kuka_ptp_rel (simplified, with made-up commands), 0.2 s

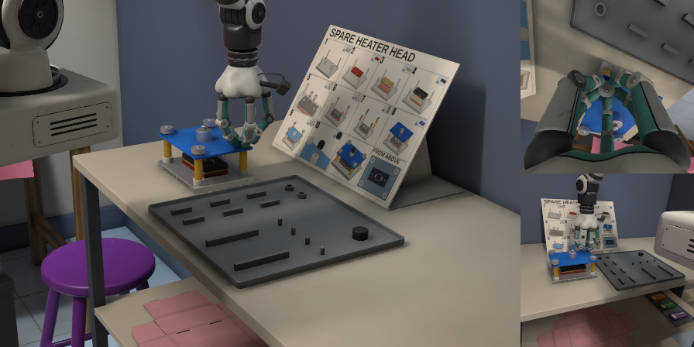R joints -13 44 100 0 36 -125, 591 119 95, 0 0 -100, -74 67 0, 23, tips 0 -21 147, 18 -6 147, 12 15 147, -11 15 146, -20 -6 147. Torso joints 780. Base. Camera -484 -1125 645, 63 69 -36, 74 -67 1

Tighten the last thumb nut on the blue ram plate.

PTP_REL {A1 -0.04, A2 0.09, A3 -0.13, A4 0.03, A5 0.11, A6 22.96}
GRIP(6.8)
SET_thumb({thumb_x 0.0, thumb_y 5.9, thumb_z -3.2})
SET_index({index_x -7.0, index_y 2.4, index_z -4.3})
SET_middle({middle_x -4.5, middle_y -5.8, middle_z -5.2})
SET_ring({ring_x 5.8, ring_y -7.1, ring_z -4.4})
SET_little({little_x 9.0, little_y 3.0, little_z -5.0})
